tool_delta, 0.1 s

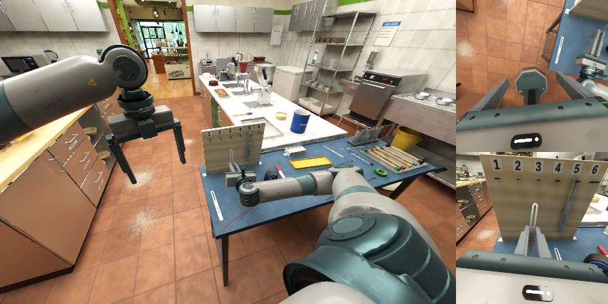R 24 536 611, -21 28 94, 98 10 18, 15. L -196 306 337, 0 100 0, 81 0 58, 128. Base. Camera 680, 0 59 80, 100 0 0

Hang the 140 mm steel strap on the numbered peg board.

R515486493506524496485 L500500500 B500500500
